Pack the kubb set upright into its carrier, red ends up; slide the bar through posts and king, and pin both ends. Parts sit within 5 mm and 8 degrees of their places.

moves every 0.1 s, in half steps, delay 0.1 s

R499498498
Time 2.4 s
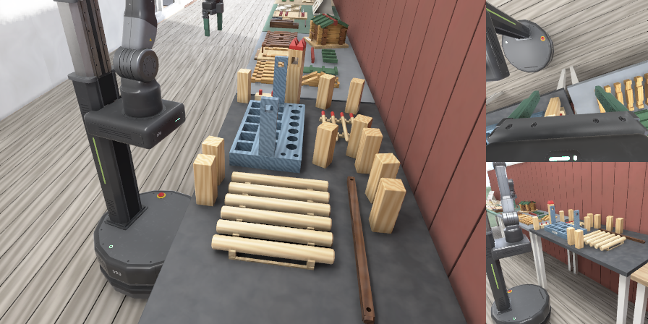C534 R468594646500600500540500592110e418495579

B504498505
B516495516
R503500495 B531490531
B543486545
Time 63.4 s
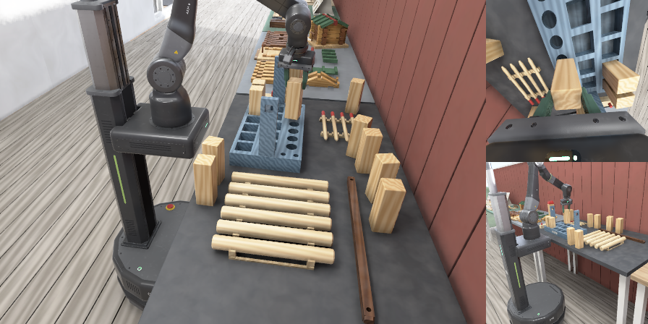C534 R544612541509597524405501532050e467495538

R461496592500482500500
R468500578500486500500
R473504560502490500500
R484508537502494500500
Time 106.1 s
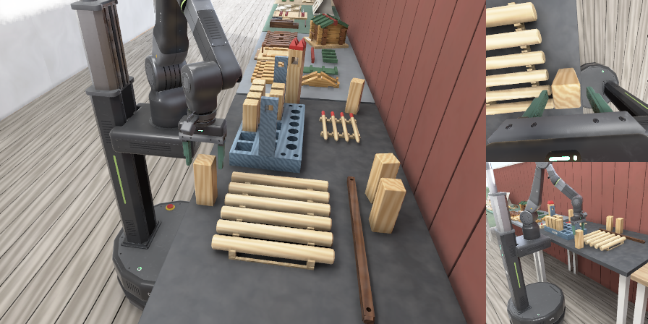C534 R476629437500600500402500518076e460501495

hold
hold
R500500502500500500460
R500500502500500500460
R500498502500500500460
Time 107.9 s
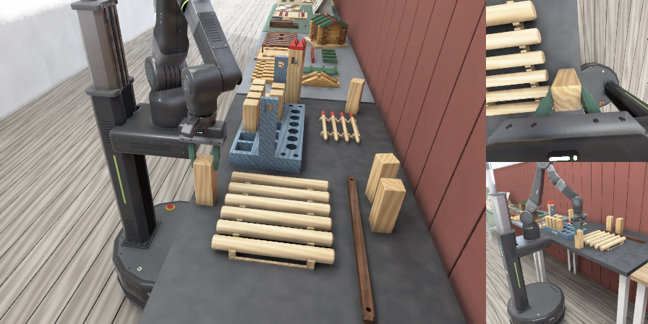C534 R476629437500600500402500518049e459500496

R503448518
R510442541
R518448569
R523460589
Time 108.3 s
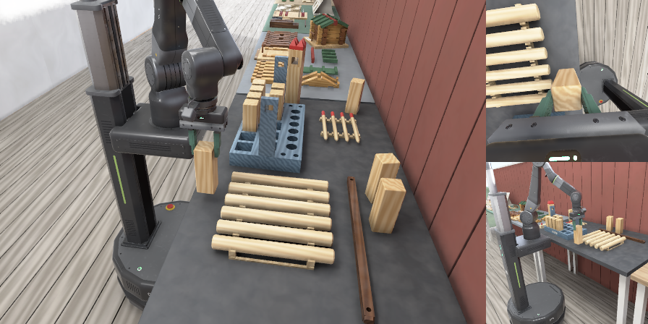C534 R477618443500600500402500518049e454495509

R526472599
R528482603
R532488604
R536490604
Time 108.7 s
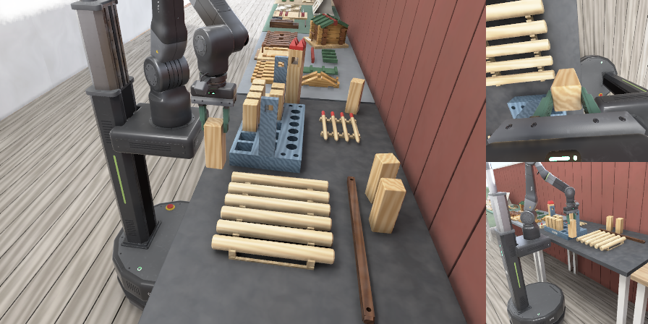C534 R483613464500600500402500518049e447492524

R542490602
R548492598
R553492595
R555492591
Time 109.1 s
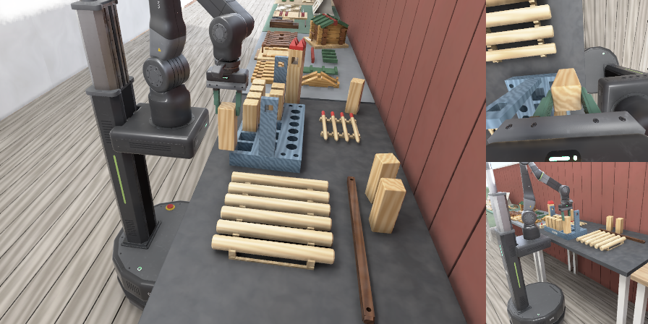C534 R492611485500600499402500518049e441491532

R553496587
R544504576
R536510562
R524512539500500500500
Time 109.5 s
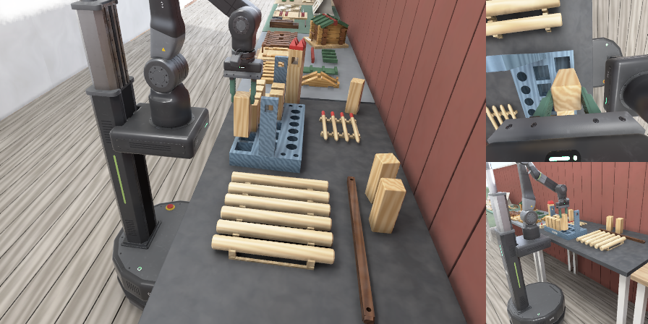C534 R502611502500600500402500518049e441491533

R513514519
R506510508
hold
hold
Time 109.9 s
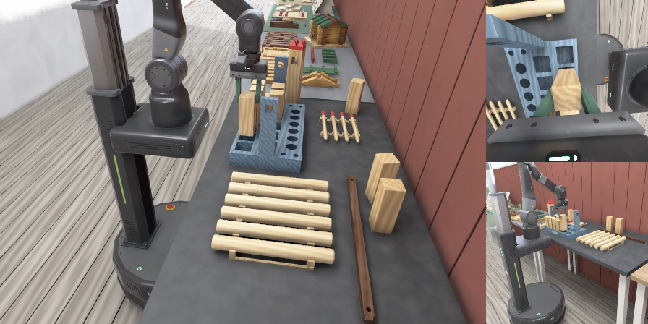C534 R505614506500600500402500518049e444491533

hold
hold
hold
R500498498
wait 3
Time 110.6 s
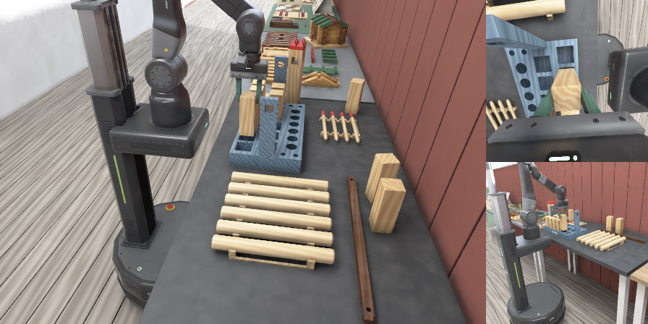C534 R505613506500600500402500518049e444491533

R498506500502500500500
R498512500
R498514500
R500514500
R500512500
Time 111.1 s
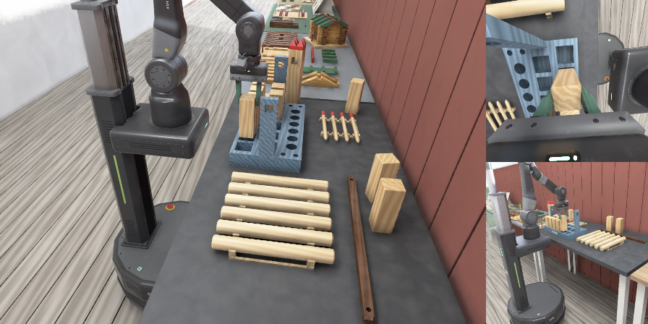C534 R505616506500600500402500518049e447491532

R500512500
R498518500
R498524500
R500530500
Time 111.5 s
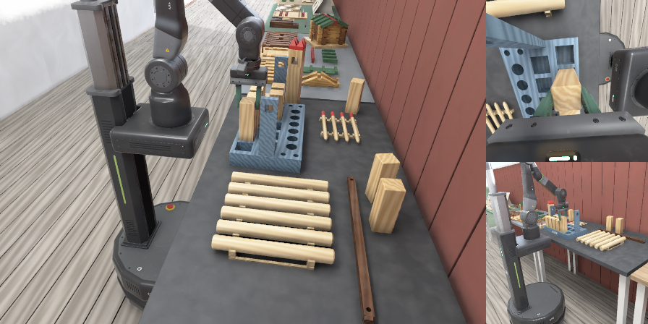C534 R505620506500600500402500518049e451492532

R500534500
R500528500
R498520500
hold
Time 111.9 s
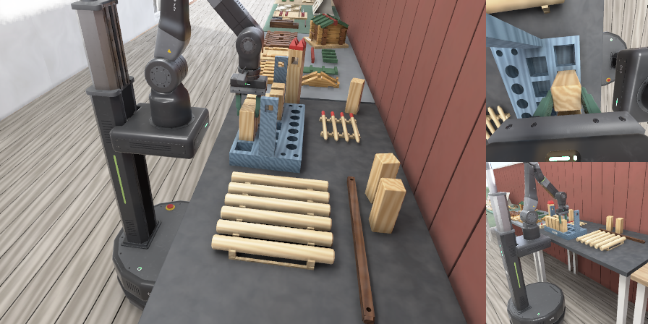C534 R505627506500600500402500518049e458493531

hold
hold
R500500502500500500510
R500500502500502500508
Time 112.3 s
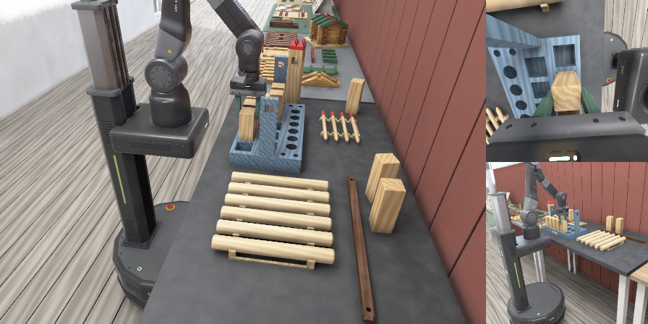C534 R505627506500600500402500518049e458493530

hold
hold
hold
hold
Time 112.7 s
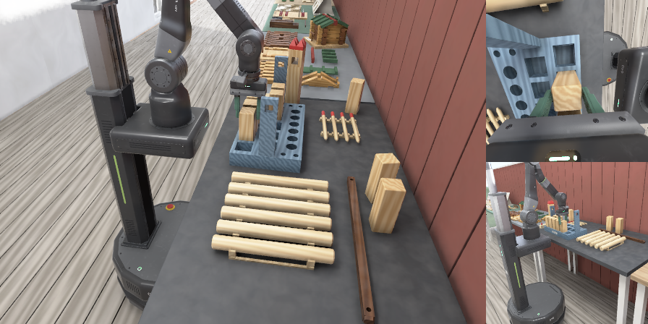C534 R505627506500600500402500519057e458493531

R498498500
R498490500
R500480500
R500464500
R502452498
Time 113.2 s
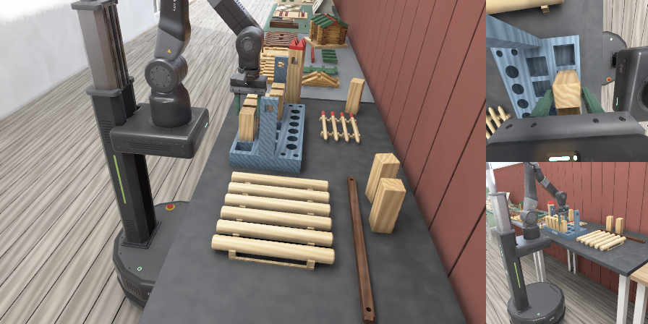C534 R505622506500600500402500519057e454492531

R512456493
R529466486500500500519
R555478477
R574486470
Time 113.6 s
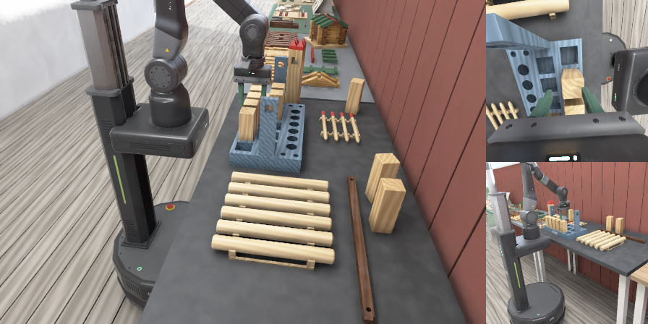C534 R511615503500600500402500519057e452492531

R588494463
R596498459
R598502456
R596504455500498500500
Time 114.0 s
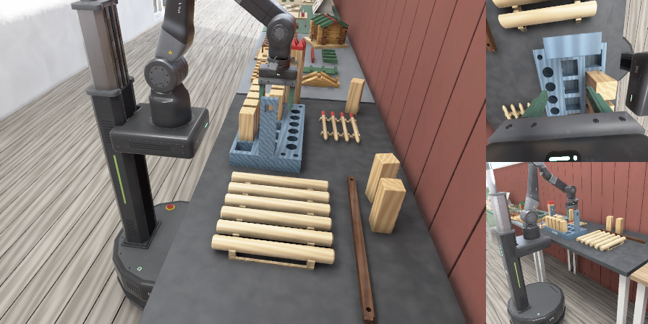C534 R534615493499600501402499519076e469496526

R591504449494492498500
R591502445488486499500
R587502443484482499500
R587502437482482499500
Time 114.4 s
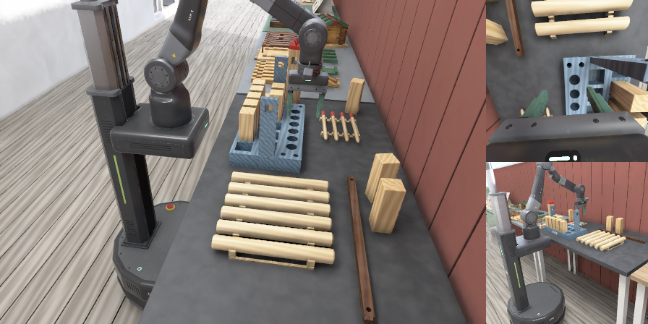C534 R552616483499600494400500510076e485503521

R584502433482482499500
R582502431482482499500
R578502428482482499500
R576500426482482499500
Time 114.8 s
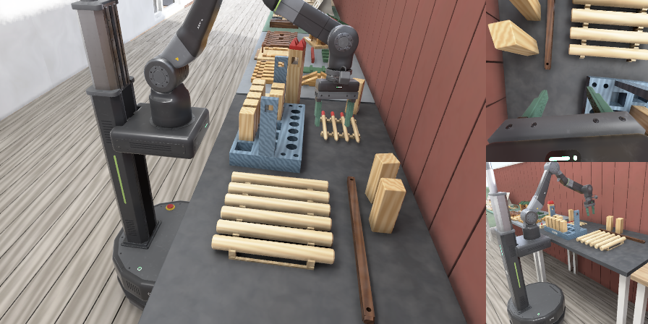C534 R570616468501598481400500496076e499513516

R574500424486486499500
R572500422492492498500
R570502422
R566502426
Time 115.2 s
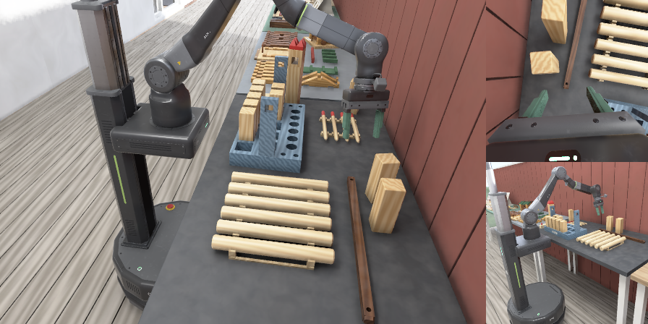C534 R588617449502597475401500490076e511525508

R555500437
R543500452
R528498468
R517498479
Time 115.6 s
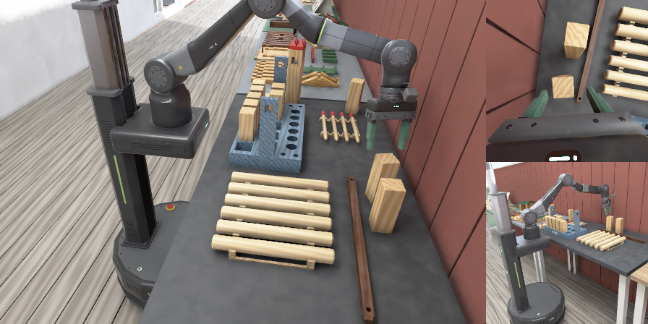C534 R596617439502597475401500490076e518537502

hold
hold
hold
R500498502
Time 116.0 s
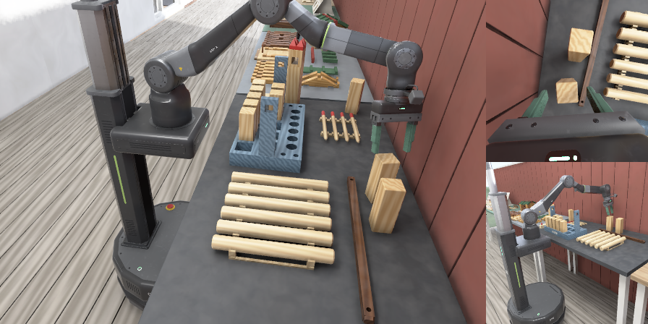C534 R597617439503597475401500490076e519538501

hold
R498502502
R498506504498502500500
R500518506
